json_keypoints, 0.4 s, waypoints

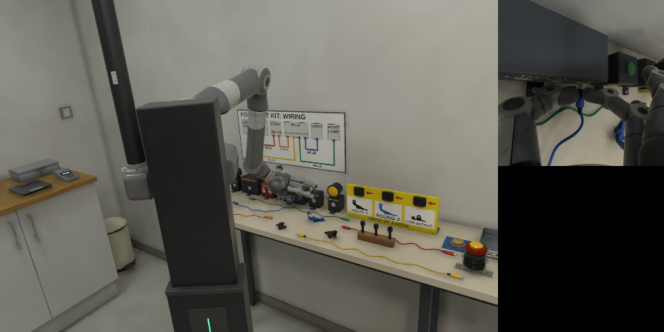R 558 -316 44, 18 -68 -71, -50 -68 53, 4, tips 0 -15 158, 30 95 176, 0 12 161, -30 95 176. Base. Camera -985 -242 733, 95 9 -31, 6 -99 -10
{"arm": {"points": [536.6, -234.2, 129.2, 564.0, -307.5, 37.5, 551.8, -324.1, 50.3], "thumb": [0.0, -15.4, 158.2], "index": [30.3, 94.8, 175.7], "middle": [0.0, 12.2, 160.5], "ring": [-30.3, 94.7, 176.4]}, "base": [0.0, 0.0, 0.000]}

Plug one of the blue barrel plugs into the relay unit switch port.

{"arm": {"points": [541.9, -239.3, 130.2, 568.8, -314.6, 40.2, 558.8, -328.3, 50.8], "thumb": [0.0, 1.6, 147.2], "index": [30.3, 94.9, 175.6], "middle": [0.0, -13.8, 143.5], "ring": [-30.3, 94.6, 176.5]}, "base": [0.1, 0.0, 0.000]}
